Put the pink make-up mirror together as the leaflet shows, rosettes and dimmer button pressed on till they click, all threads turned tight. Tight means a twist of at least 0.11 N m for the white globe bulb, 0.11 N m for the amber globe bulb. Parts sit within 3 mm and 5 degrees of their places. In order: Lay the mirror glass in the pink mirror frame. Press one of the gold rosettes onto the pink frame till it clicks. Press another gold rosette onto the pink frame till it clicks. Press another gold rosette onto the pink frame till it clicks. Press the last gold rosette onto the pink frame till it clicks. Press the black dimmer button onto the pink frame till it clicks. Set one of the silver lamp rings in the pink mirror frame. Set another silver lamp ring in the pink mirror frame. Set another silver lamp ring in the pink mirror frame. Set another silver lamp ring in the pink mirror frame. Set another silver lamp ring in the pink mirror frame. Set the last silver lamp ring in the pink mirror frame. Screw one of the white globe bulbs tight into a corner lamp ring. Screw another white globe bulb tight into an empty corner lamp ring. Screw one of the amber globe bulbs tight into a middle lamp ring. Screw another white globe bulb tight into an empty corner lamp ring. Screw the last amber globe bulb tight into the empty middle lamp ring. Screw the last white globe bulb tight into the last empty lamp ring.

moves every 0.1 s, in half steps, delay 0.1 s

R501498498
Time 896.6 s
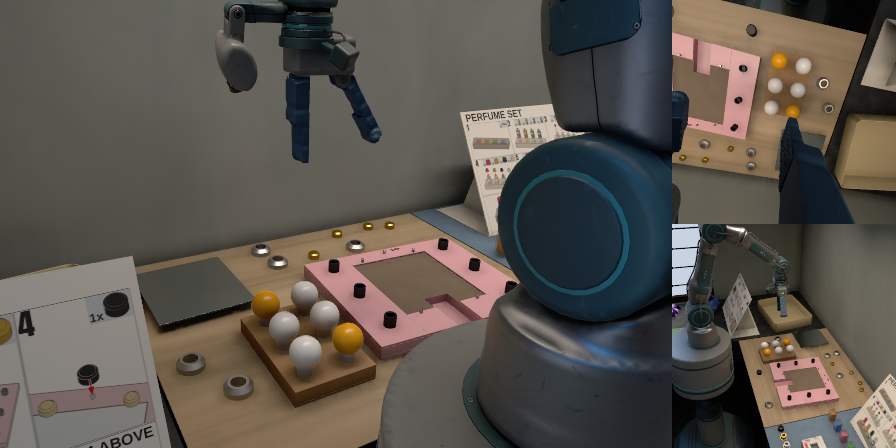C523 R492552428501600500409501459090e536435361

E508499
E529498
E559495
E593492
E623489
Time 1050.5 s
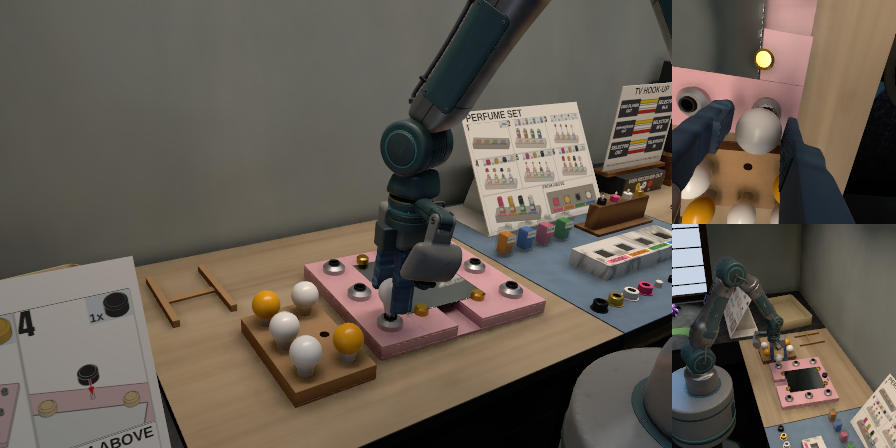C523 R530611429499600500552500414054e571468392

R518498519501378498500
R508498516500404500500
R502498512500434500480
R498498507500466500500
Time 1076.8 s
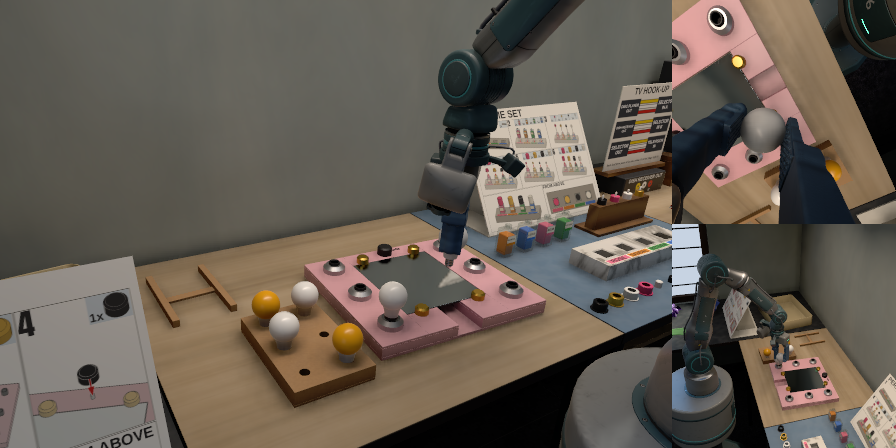C523 R553589440499600500479499402041e592459382

R603500554502428498500
R603500554502428498500
R602498553502428498500
R598500552503430496500
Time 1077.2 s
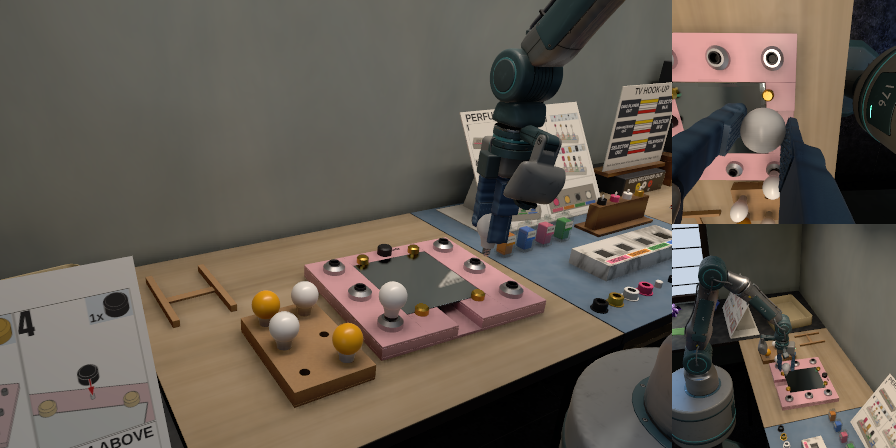C523 R576589453499600499536500407041e597460386

R582514545503442497500
R562530533502456496500
R536550518501474498500
R516564508501488498500
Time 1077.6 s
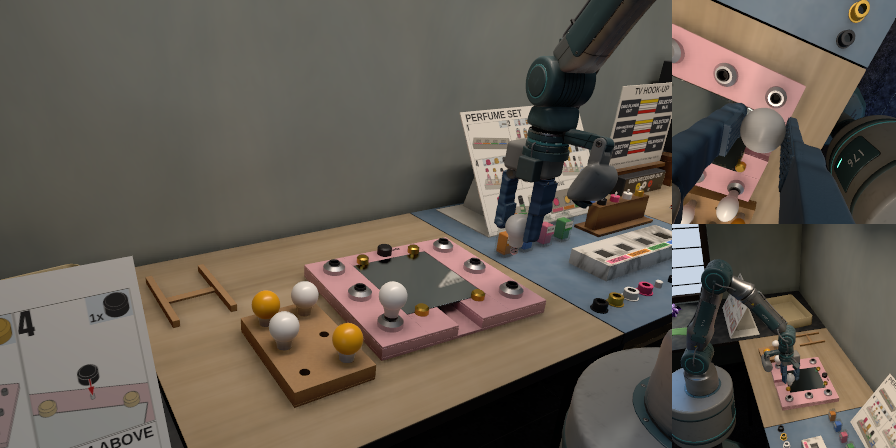C523 R587595458499600499560500420042e600462394

R506560502
R501544498
R500522497
hold
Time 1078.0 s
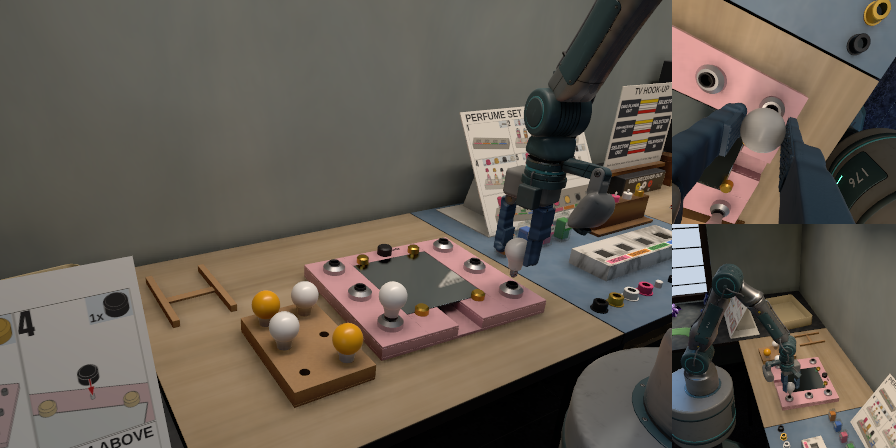C523 R588605459500600500561500420041e598465401

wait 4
R498498499
hold
hold
hold
R502500494
R502504491
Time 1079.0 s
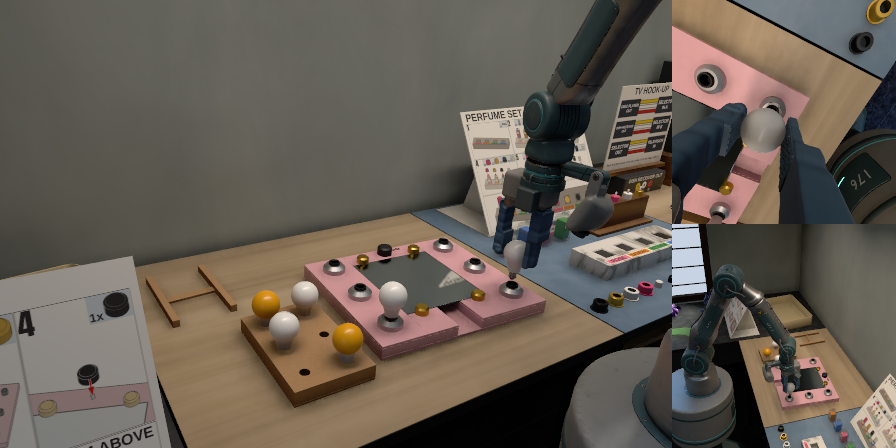C523 R588605459500600500561500420041e598465402

R502510494
R500514497
R501518498
R500516497
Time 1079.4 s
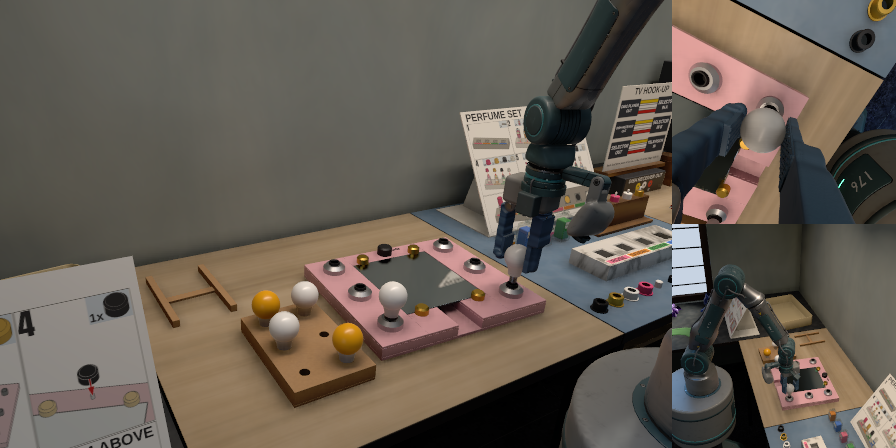C523 R588609458500600499561500420042e598466404

R500510497
hold
hold
R493502492500548500500
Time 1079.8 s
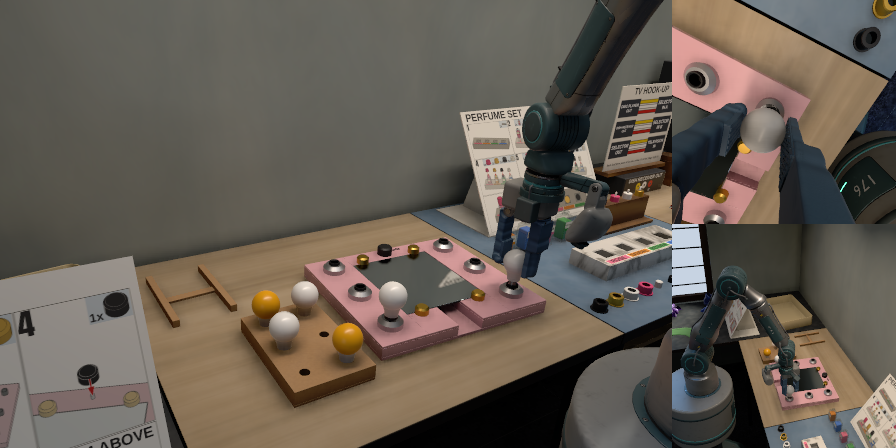C523 R588610458500600500561500420041e598466405

R483504490500598500500
R477504491500626500500
R476502496499628502500
R476502502498628502500
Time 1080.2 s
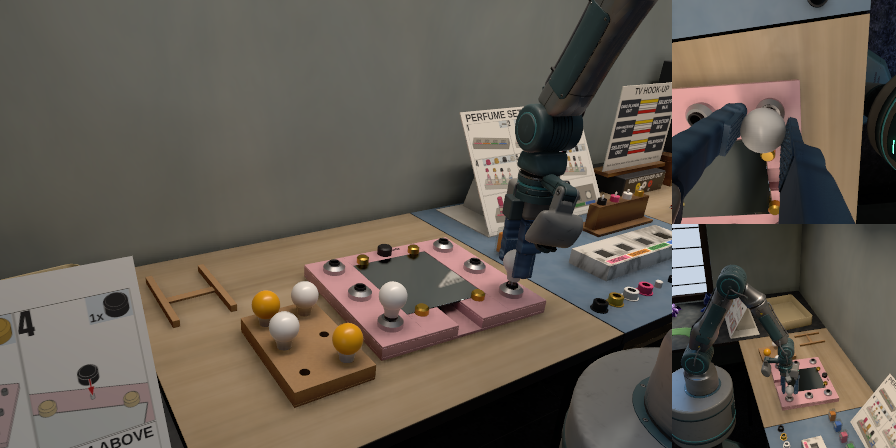C523 R584610457501600500488501401041e596466404

R476502505498626502500
R481502511501626502500
R484502515499626503500
R487502518500628503500
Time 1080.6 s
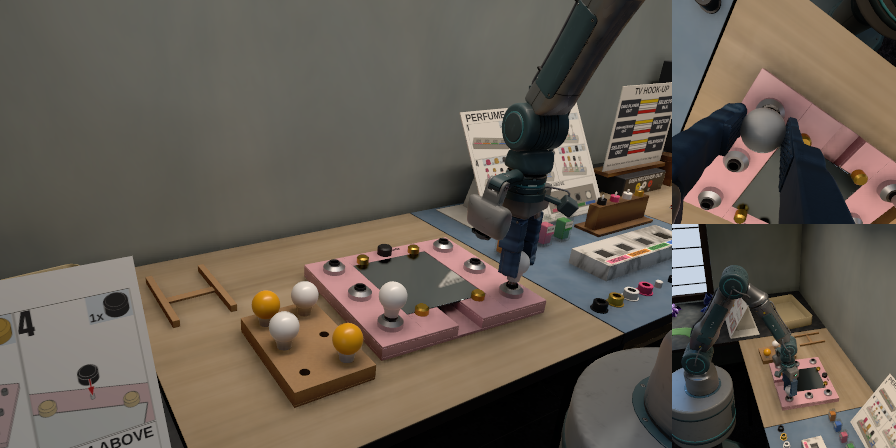C523 R580610460501600500415501447041e594468406

R492502521501628503500
R499502521501628503500
R504502521502628502500
R508502519502628502500
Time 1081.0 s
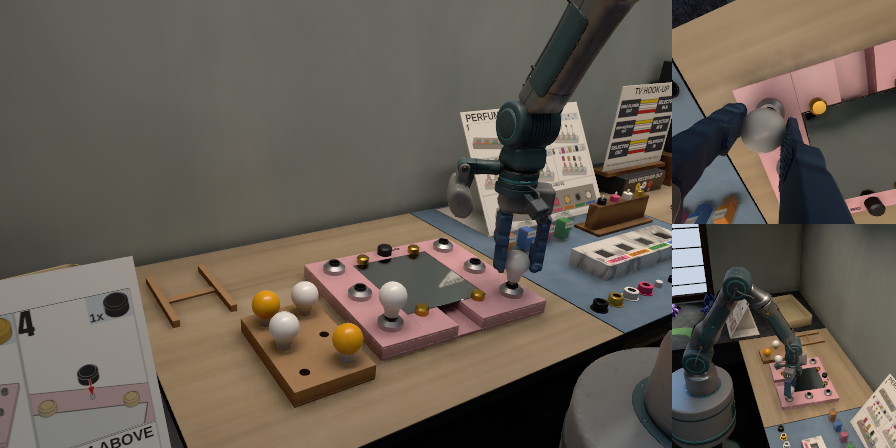C523 R580610465500600499410501544041e593469409

R512502517503628501500
R517502515503628501500
R521502510503628500500
R523502505500628500500
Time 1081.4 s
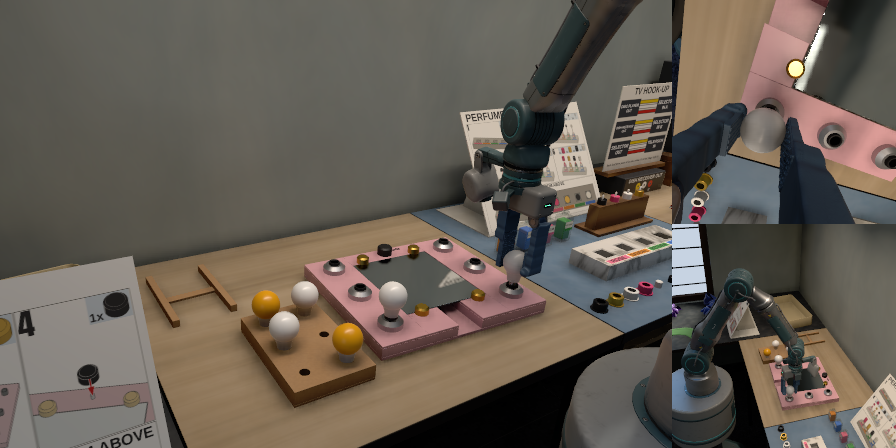C523 R583610468500600499478501598041e595470411

R523502500500628500500
R523502494500628498500
R523502489500628498500
R520502484499628498500
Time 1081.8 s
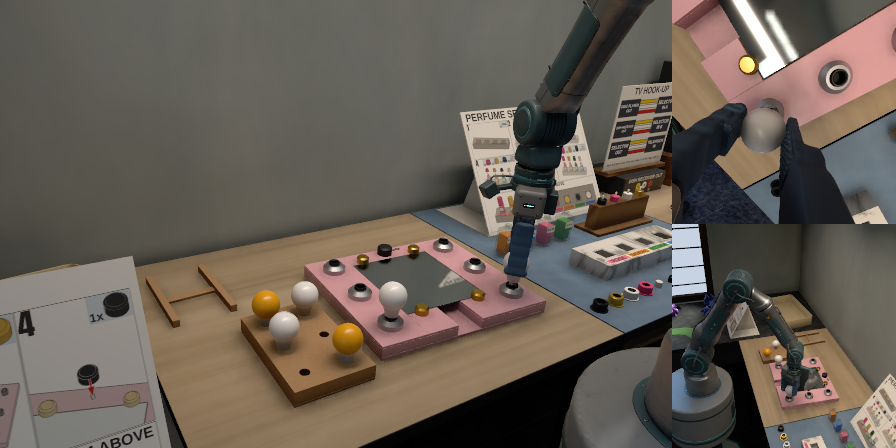C523 R587610467499600500553501585041e597469410

R517502482499620498512
R510502487500576497500
R504502493499532497500
hold
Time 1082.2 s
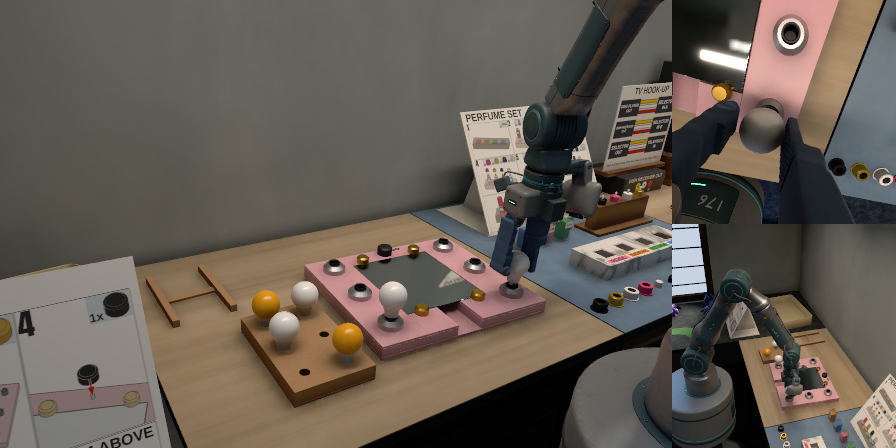C523 R589611465500600500591500542053e598469409

R498496499498492499500
R497496507500450500500
R492498516500404500500
R487498518500378500500
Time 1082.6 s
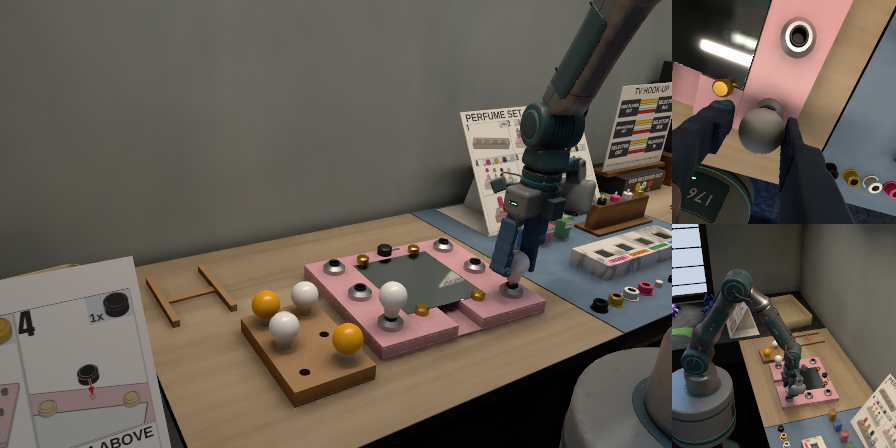C523 R588611467500600500564500577053e598469410

R479498513500374500500
R473498506503374501500
R473496502503374501500
R473496494500374502500
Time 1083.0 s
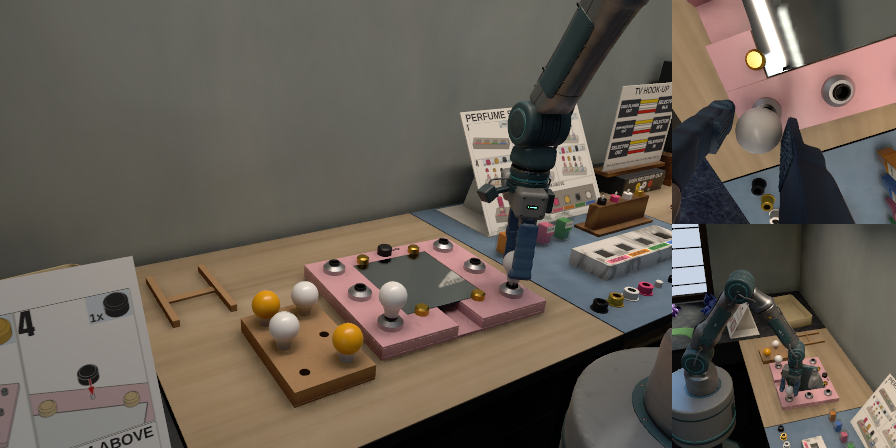C523 R584611469500600500491500600053e595470411

R475498490500374500500
R476498482500374500500
R481498477502374501500
R488498475501374501500
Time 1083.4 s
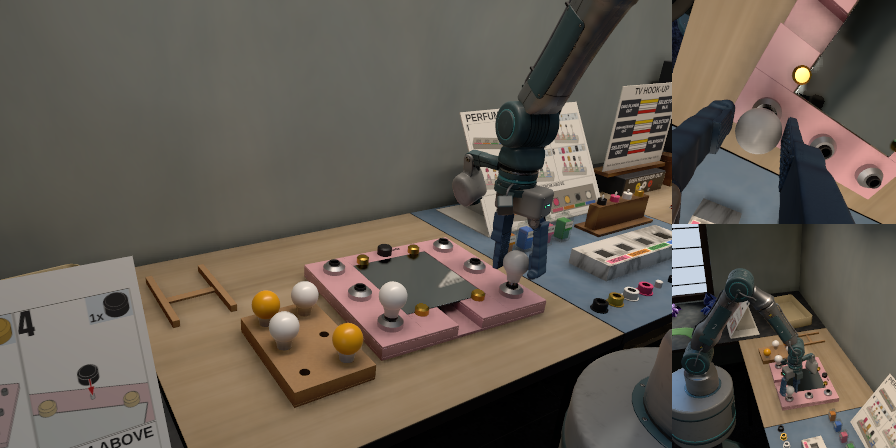C523 R579611466500600500416500555053e593470410

R491498472500374500500
R498498471498374501500
R502498471500374500500
R510498473500374500500
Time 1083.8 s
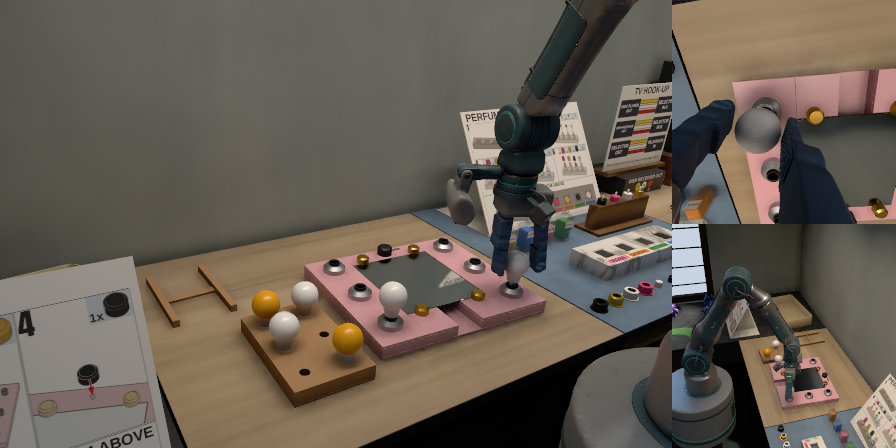C523 R578611460500600500405500469053e593468407

R516498476500374500500
R521498480500374500500
R525498485500374500500
R527498490500374500500
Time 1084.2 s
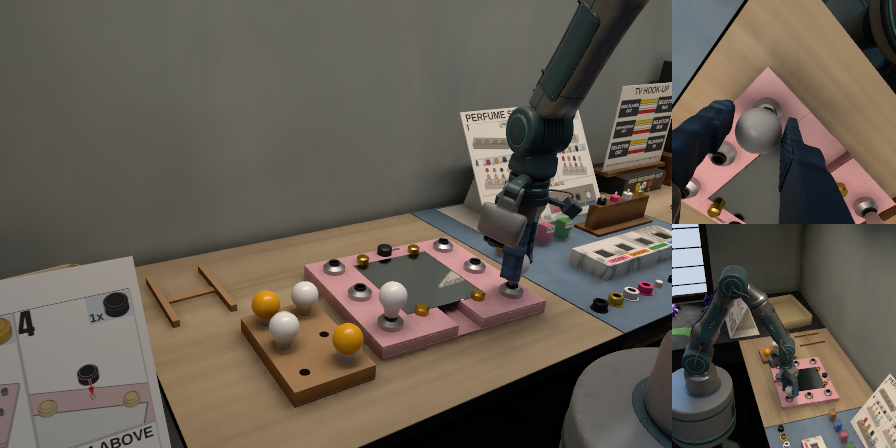C523 R582611456500600500465500406053e595467404

R526498496499374498500
R527498502500374498500
R526498506500378498500
R518498510500404500500
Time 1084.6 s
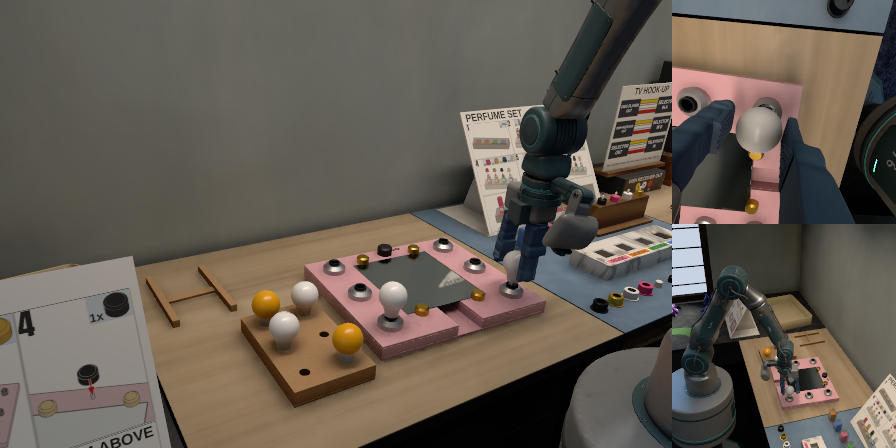C523 R588611457500600500558500418053e597467405

R507498511500434500480
R501498508500466500500
hold
hold
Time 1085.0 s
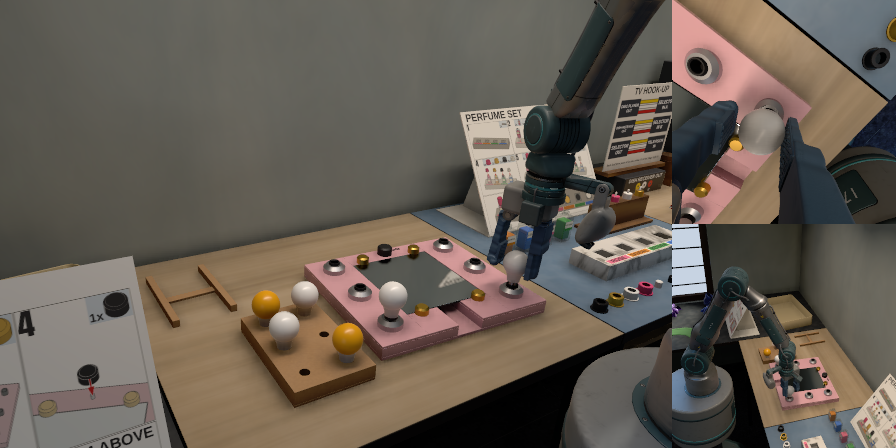C523 R588611459500600499574500433041e598467406

hold
hold
R499496496501508499500
R492498491501550499490
R485498487500596500500
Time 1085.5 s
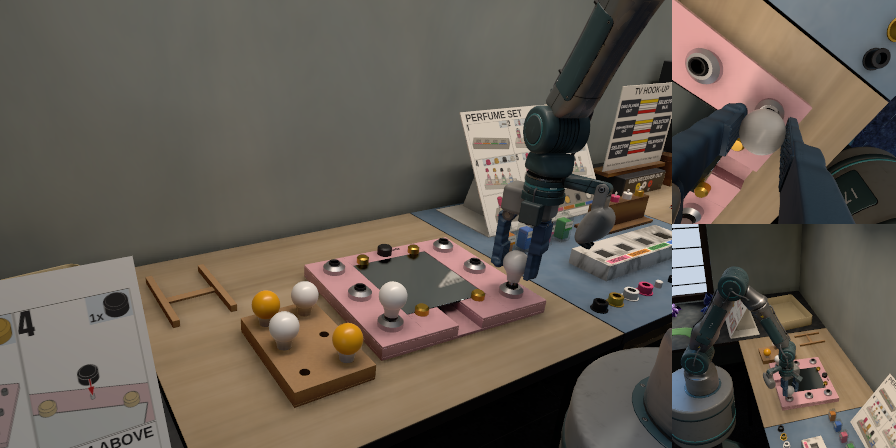C523 R588611459500600500571500429041e597467406

R479498488499622502500
R477498492499624502500
R476498497499626502500
R476498503500626502500
